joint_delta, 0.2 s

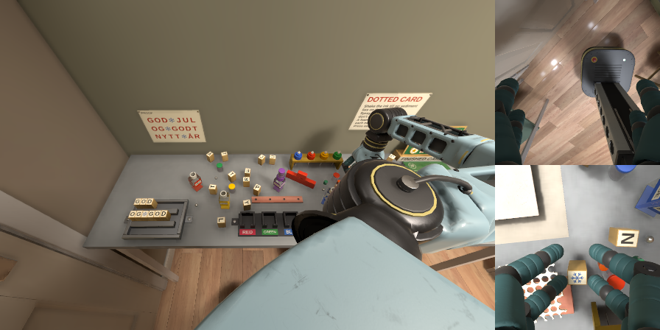R joints 93 134 -110 101 87 -82 -72, 107 -600 59, -11 13 -99, 77 64 0, 24, tips 19 -21 131, 19 19 130, -19 19 130, -19 -19 131. L joints 148 81 -117 141 119 -103 151, 281 258 297, 0 0 -100, 0 -100 0, 112, tips 19 66 131, 19 -66 131, -19 -66 131, -19 66 131. Torso joints 700. Base. Head -46 50. Camera 105 -56 596, 45 -46 -77, -71 -70 0

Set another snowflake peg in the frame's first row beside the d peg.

R506492473490495523499504t500500500i500502501m500502501r500497501
